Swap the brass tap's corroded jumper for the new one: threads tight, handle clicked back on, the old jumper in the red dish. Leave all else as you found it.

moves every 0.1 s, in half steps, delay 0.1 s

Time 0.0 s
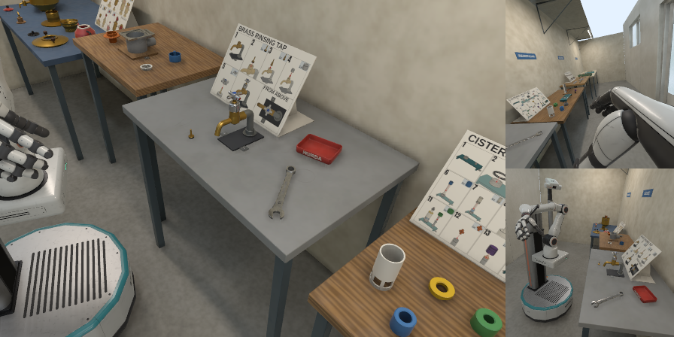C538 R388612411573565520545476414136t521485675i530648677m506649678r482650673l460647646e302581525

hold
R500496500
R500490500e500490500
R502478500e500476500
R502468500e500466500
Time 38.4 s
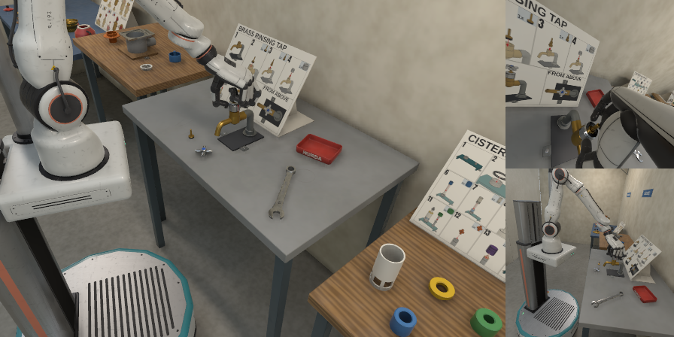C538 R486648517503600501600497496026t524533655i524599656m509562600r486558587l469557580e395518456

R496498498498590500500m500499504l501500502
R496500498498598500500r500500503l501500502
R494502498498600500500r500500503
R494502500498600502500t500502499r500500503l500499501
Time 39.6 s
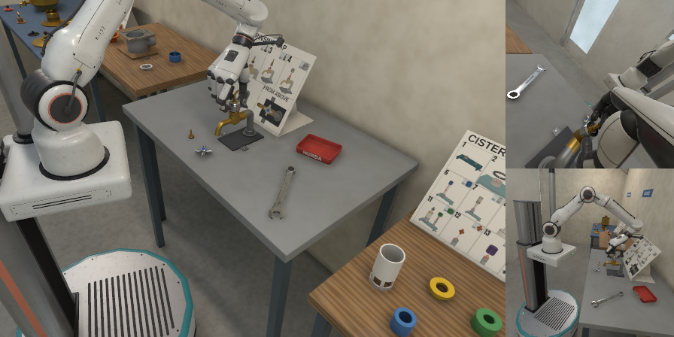C538 R484648518500600497439498421024t523535655i524599656m509561605r486557594l469555585e429541486

R498498500504594502500t501500500i500495500
R498498500504572502500t500499499i500495500
R498498498504550502500i500495500
Ri500495500
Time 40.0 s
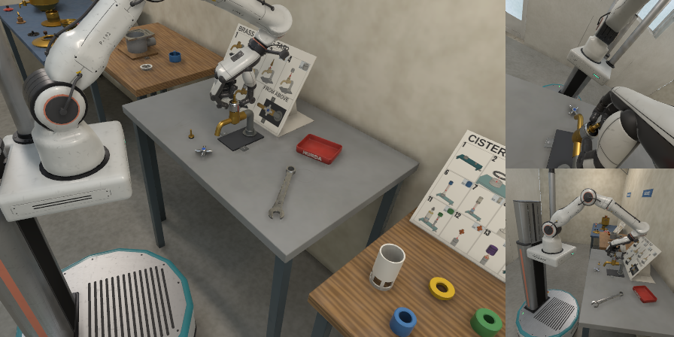C538 R484648519497600498405497470020t523535655i524592657m509561605r486557594l469555585e437545482

R500496496504498500500i501495500
R498498496502474500500t501504500i501498499
R498498496500450500500t501507499i501496498m500500497r500500497l501501497
R500500496500424500500t501510497i501494496m500499495r500500496l501501496
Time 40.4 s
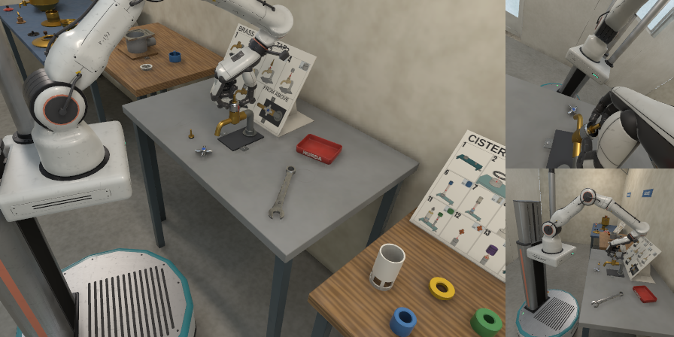C538 R484648518497600499407497463018t524536655i525589657m509561605r486557593l469555584e437544481

R498498496500406500500i501493497r500500496
R498498494498400498500t500509498i501492497m500500495r500500496l501501496
R500498494498400498500m500500495r500500496
R500498494498400498500m500500495r500501496l501501497
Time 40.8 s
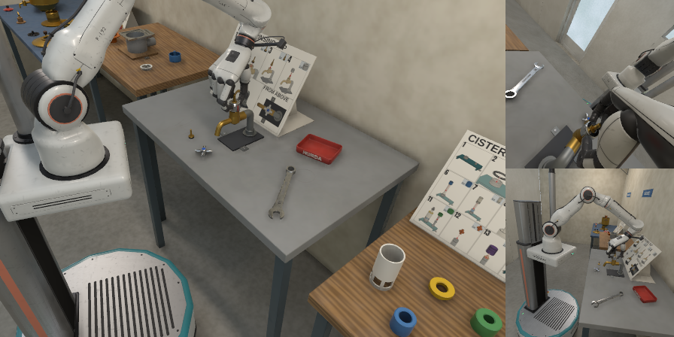C538 R484648518499600499452498412016t524537655i525588656m509561599r486557588l470557579e430542486

R502498494498400498500t500509497m500500496r500501496l500501497
R502496494498400498500m500500496r499501496l500501497
R502496496498400498500m500500496r499501496l500501497
R504498496498400498500
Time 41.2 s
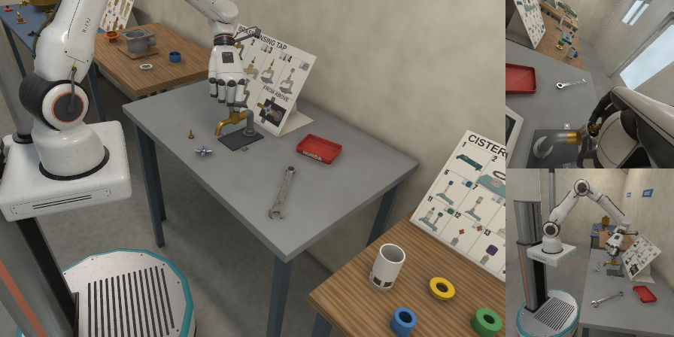C538 R485648517501600498525498403016t524537655i525588656m509561593r486558583l470558575e416532483

R504496496500400498500m500502498r500502497l500501498
R504496496500398500500
R504498498500400500500
R504498498502404498500m500501498r499502499
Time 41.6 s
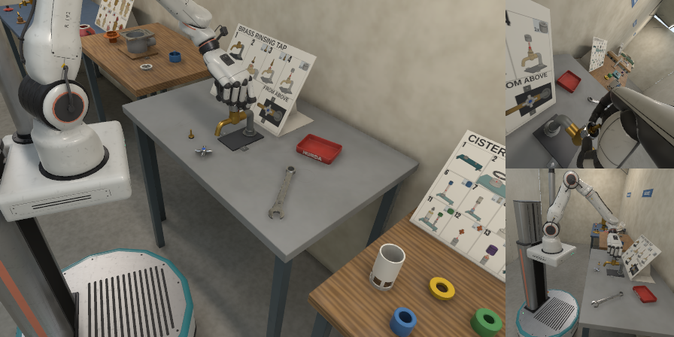C538 R486648517502600498585498447018t524536655i525588656m509563590r486560580l469560573e404522470

R502498498502412498500t501507498i501496498m500501499r500501500
R502498498502428498500t500502500i500499500m500500501r500499500
R502498498502448500500t500499500i500501500m500499501r500499500
R500498498504474500500t499499500i500502500
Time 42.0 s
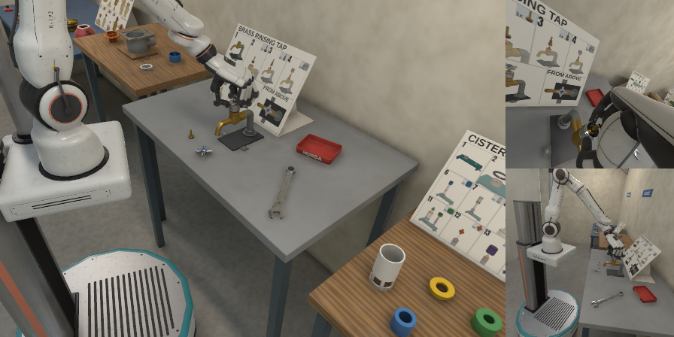C538 R486648518503600499600497505019t525536655i525588657m509563590r486560580l469560573e396518457

Rt499498500i500502500
Rt499498500i500503500
Rt499495501i499509500m500499504r500499502l500499502
Rt500498500m500499508r500496505l501497507
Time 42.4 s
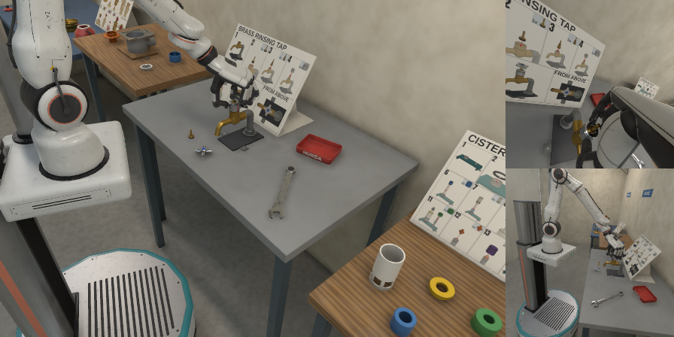C538 R486648518503600501599497511023t524533655i525591657m509563590r486560580l469560573e395517455

R500498498500514500500t500501500m500499510r500498508l500498504
R500498496500534500500t500504499m500500509l501497505
R498500498500558500500m500500506r500500504l501498504
R496500498500580500500m500501504r500500503l501498504
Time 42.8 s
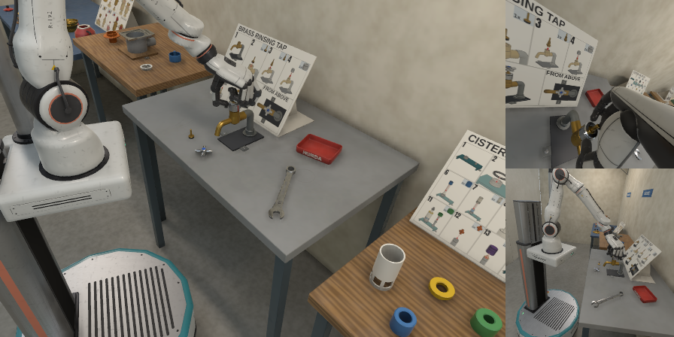C538 R486648517503600501600497493026t523533655i524599657m509561602r486557588l469556579e396518457

R496500498498592500500r500500503l501500503
R496500498498598500500r500500503l501500502
R496500498498598502500t501501500r500500503l500501502
R496500498498600502500
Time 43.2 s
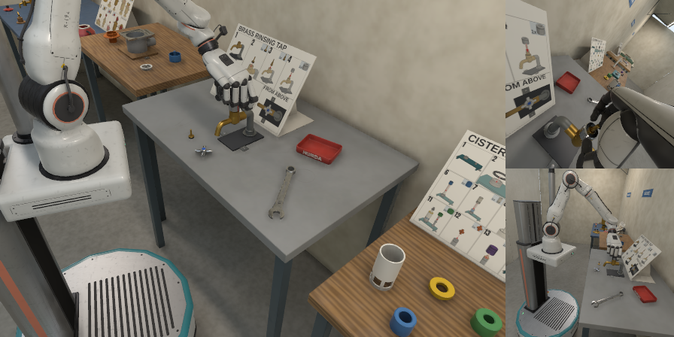C538 R486647517504600500573497431026t523533655i524599657m509562605r486557592l470555583e403522469

R494502500498600502500
R494502500500602502500t501502500r500500501
R496502500500602504500t500501500
R496502500500602504500
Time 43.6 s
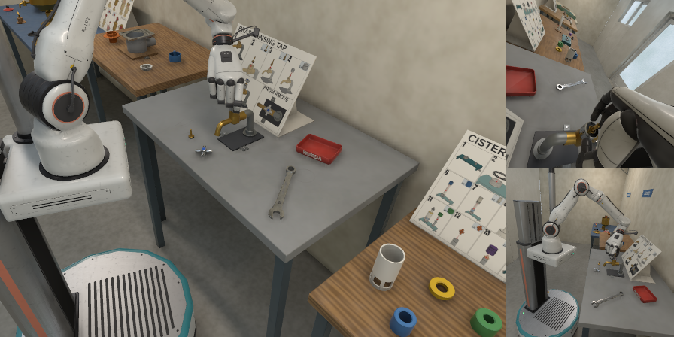C538 R484647517502600498505498400025t524535655i524599657m509562605r486557594l469556584e416532483

R496502500500598502500
R498502500502600502500
R498500502504600502500t500505500i500495500
R498498500502600502500
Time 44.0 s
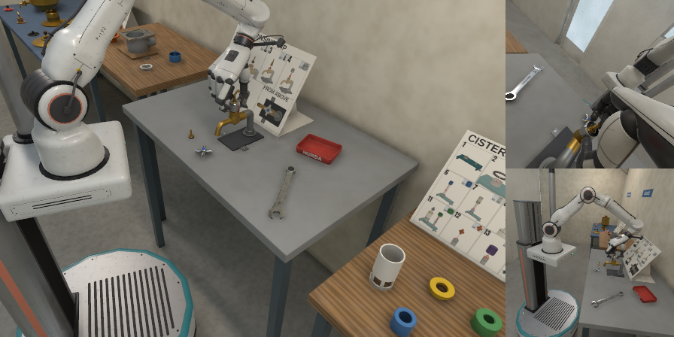C538 R484648518499600497436497423024t524535655i524599657m509562605r486557594l469556584e429542486

R498498500502588502500t500502500i500495500
R500498498504570502500t501499500i501495500
R500498498504544500500i501495500
R498498498504520500500i501495500
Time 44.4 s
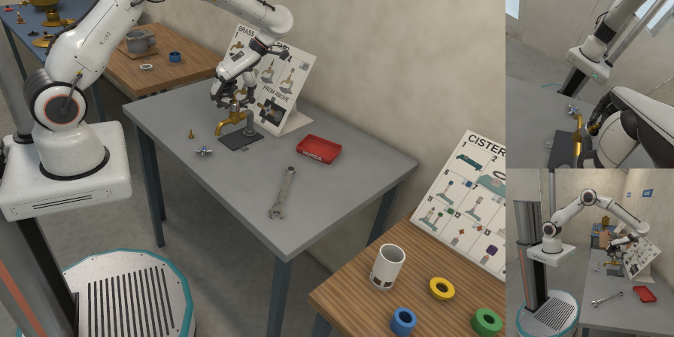C538 R484648519497600498404497472020t523536655i525592657m509562605r486557594l469556584e437545481

R498498498504492500500t500502499i500499499
R498498496502468500500t500505498i500498498m500500499r500500498l501500499
R498498496500444500500t501508497i501495497m500499495r500500496l501501496
R498498496500420500500t501509497i501494497r500500496
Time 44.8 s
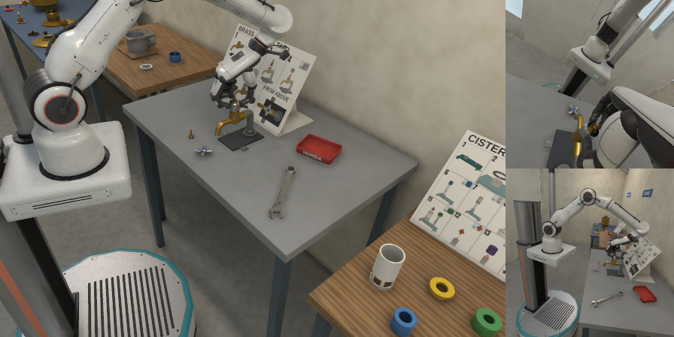C538 R484648518497600499408497461018t524536655i525590656m509562604r486557593l470556584e437544481

R498498496500404500500t500508498i501494498m500500495r500500496l501501496
R498498494498400498500t500509498i501493498m500500495r500500496l501501497
R500496494498400498500r500500496l500501497
R500496494498400498500i501494498m500500496r500501496l500501497
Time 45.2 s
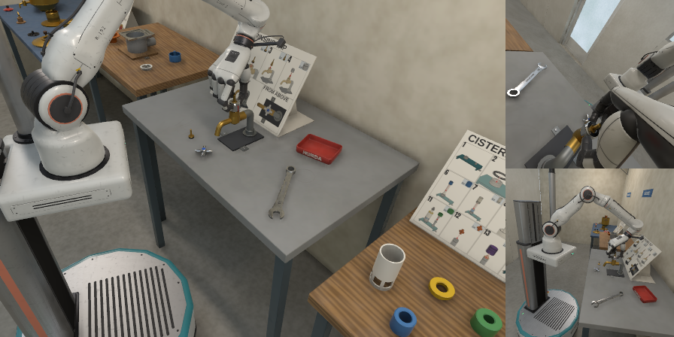C538 R484648518499600499455498411016t525537655i525588656m509562597r486557587l470557578e429541486

R502498494498398498500m500500496r500501496l500501497
R502496494498400498500
R502496496498400498500m500500496r499501496l500501497
R504496496498398498500
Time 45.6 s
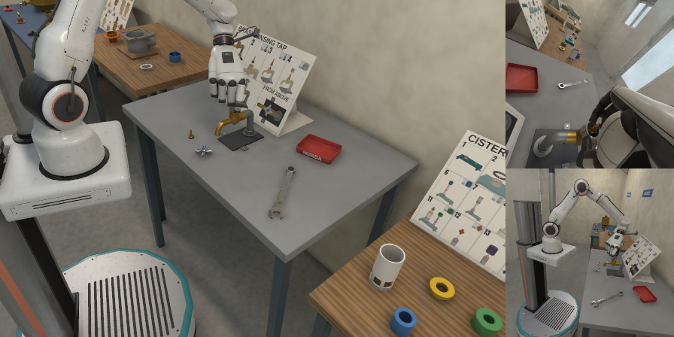C538 R485648517500600498528498404016t525537655i525588656m509562593r486558583l470558575e416532482

R504496496500400498500m500501497r499502498l500501498
R504498496500400498500
R504498496500400498500m500502499r500502499
R504498498502402500500
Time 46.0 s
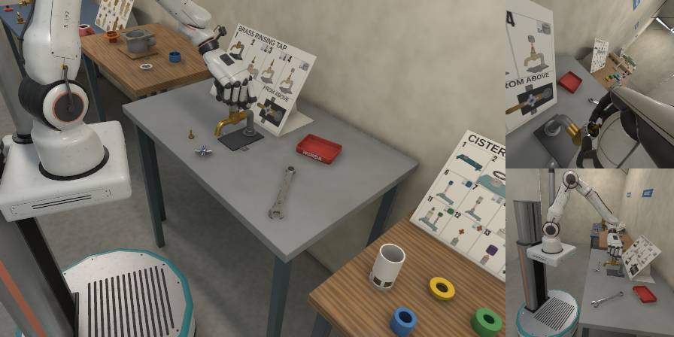C538 R486648517502600498586497449017t524537655i525588656m509563589r486559580l469560573e403522470

R502498498502412500500t500505498i501497499
R502498498502430498500t500501500i500499500m500499500r500499500
R502498498502456498500t500499500i500501500
R500498496504480500500t499499500i499502500
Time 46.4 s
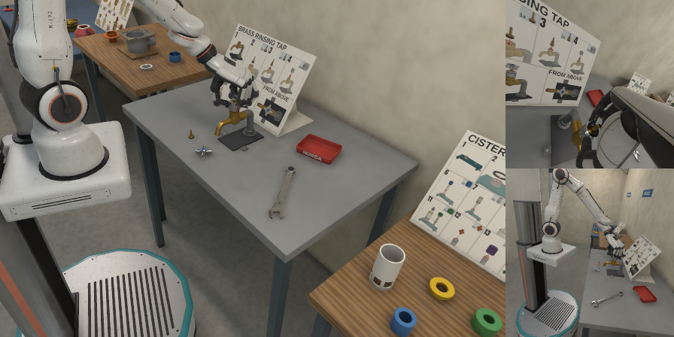C538 R486648518503600499600497506019t525536655i525588656m509563589r486560580l469560573e396518457

Rt499498500i500503500
Rt499498500i500503500
Rt499495500i499508500m500499506r500499503l500499502
Rt499499499m500499508r500498509l501496505
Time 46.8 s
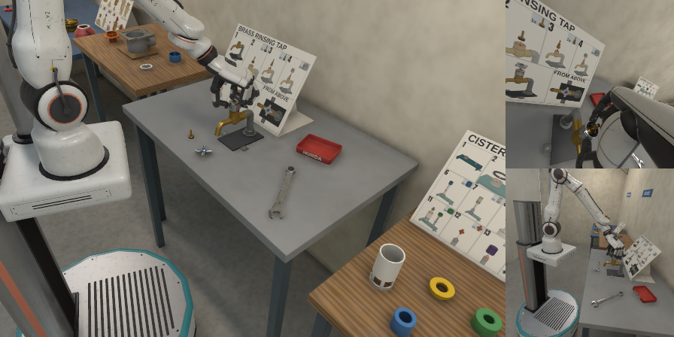C538 R486648518503600501599497511023t524533655i525592656m509563589r486559580l469560573e395517455

R500498498500516500500t500502499i499505500m500500509l500498506
R500498498500538500500t500503500m500500509r500499504l501497505
R498498498500564498500m500500507r500500503l501498504
R498500498498584498500m500500505r500500503l501498504
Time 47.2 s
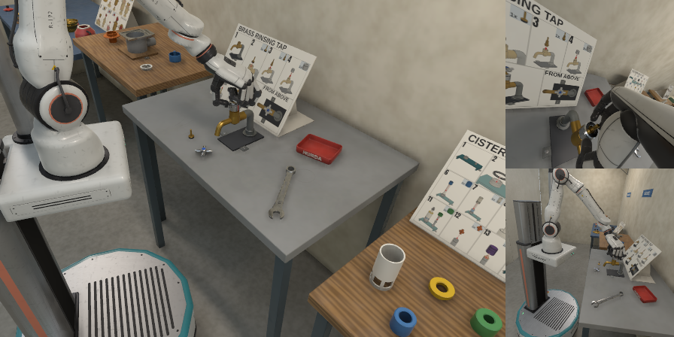C538 R486647517503600501600497491026t524533654i524598656m509562602r486557588l469556580e396518457

R496500498498596500500t500501500r500500503l501500503
R496500500498598502500t500502500r500500503
R496500498498598502500l500501502
R496502500500600502500
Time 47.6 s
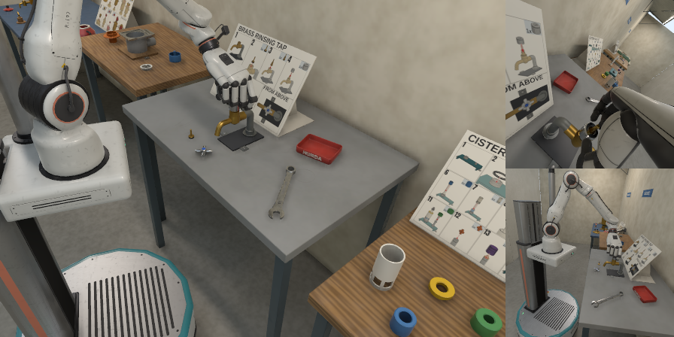C538 R486647517503600499570497429025t523533655i524598656m509562605r486557593l470555583e404522470

R494502500500602502500
R494502500500602502500
R496502500500600504500
R496502500500600504500
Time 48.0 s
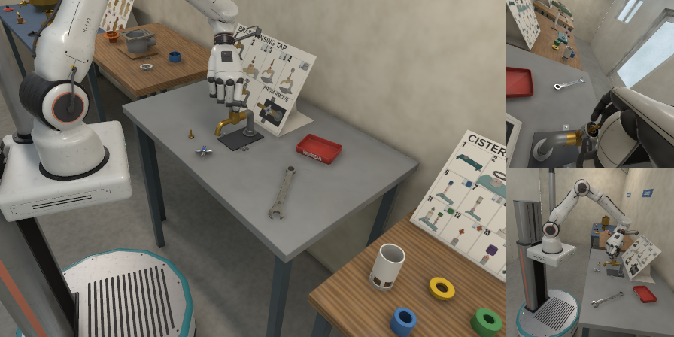C538 R484647517502600498502498400024t523535655i524598656m509562605r486557593l470555584e416532483

R496502500500600502500
R498500500502600502500t501502500
R498500500502600502500t501505500i500496501
R498500500502598502500t501505500
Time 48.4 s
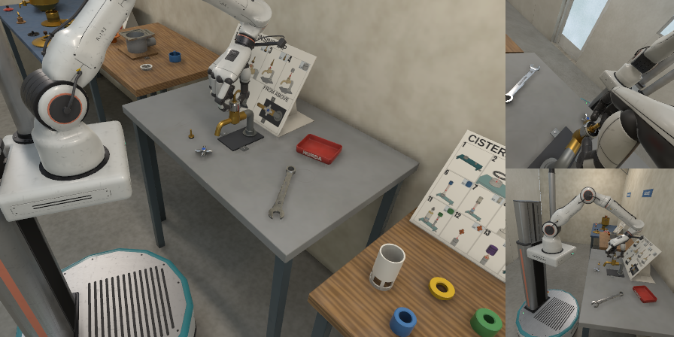C538 R484647518499600497433497426023t524536655i524598656m509562605r486557593l470555584e430542486

R498498500504586502500t500499499i501495500
R500498498504564500500i501494500
R500498498504538500500t500499500
Ri500495500
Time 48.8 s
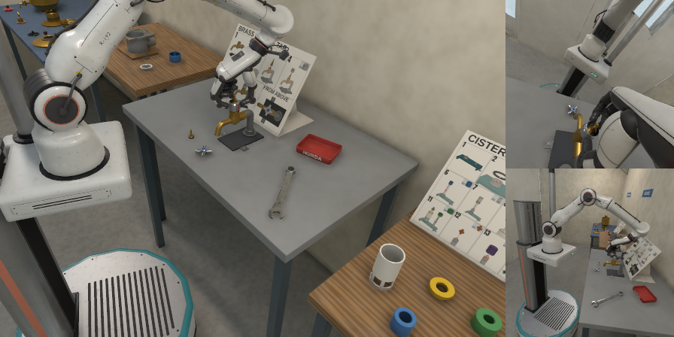C538 R484648519498600498404497473020t524535654i525591657m509562605r486557593l470555584e437545481

R498498496502488500500t500502500i500499499
R498498496502464500500t501505499i501496498m500500498r500500499l500500499
R498498496500438500500t501508498i501494497m500499495r500500496l501501496
R498498496500416500500t501509497i501493497
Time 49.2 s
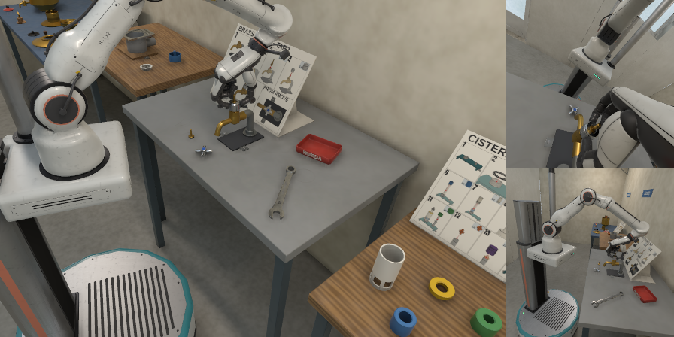C538 R484648518498600500409498459018t524537655i525589656m509562604r486557593l470555584e437544481

R498498496498404500500t500509497i501493497m500500495r500500496l501501496
R500498496498400500500m500500495r500500496l501501497
R500496494498398498500i501493498r500500496l501501497
R500496494498400498500t500508498m500500496r500501496l500501497
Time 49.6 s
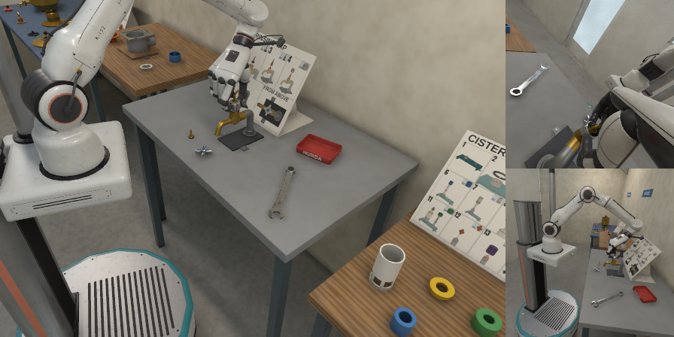C538 R484648518498600499458498409016t524538654i525589656m509561597r486557587l470557578e429541486

R502496494498400498500m500500496r499501496l500500497
R502496496498400498500m500500496r499501496l500501497
R502496496498398498500m500501496r499501497l500501497
R504498496498398498500
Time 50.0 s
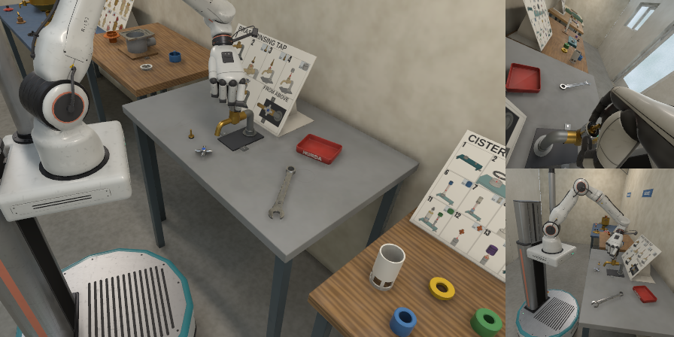C538 R485648517501600498532498405016t524537655i525588656m509562592r486558582l470558574e415531482

R504498496500400500500m500502498r500502498l500501498
R504496496500400500500
R504498498502400498500
R502498498502404498500i501495498m500500499r500501499
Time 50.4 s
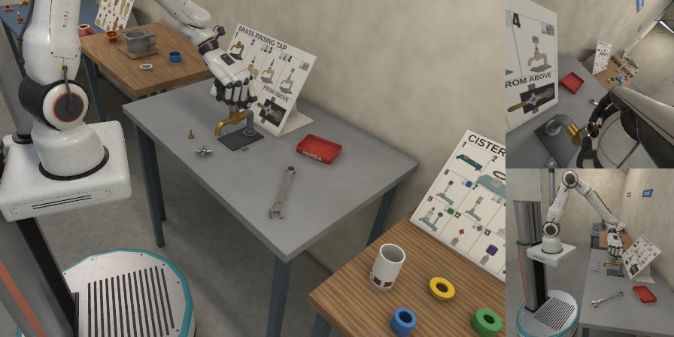C538 R486648517502600498588497453018t524536655i525587656m509564590r486560580l469559572e403522469

R502498498502418500500t500505499i500498499
R502498498502434500500t499500500i500501500m500500501r500499500
R502498496502458498500t500499500m500500501r500499501
Rt500498500i500501500
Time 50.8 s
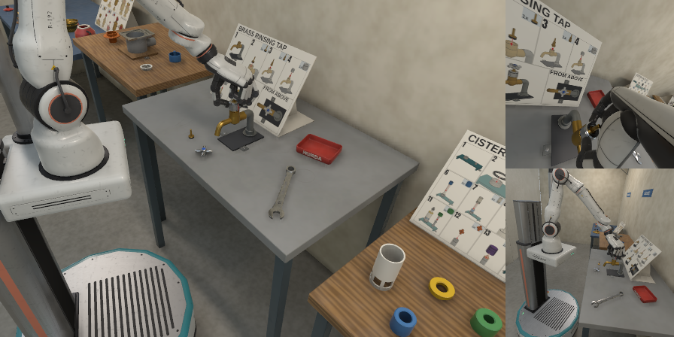C538 R486647518503600499600497507019t524535655i525588656m509564590r486559580l469560572e396518457

Rt500498500i500502500
Rt499497500i500504500
R500498498502500500500t498495500i499509500m500499506r500498503l500499502
R500498498502506500500t499498500m500498510r500498508l501497508
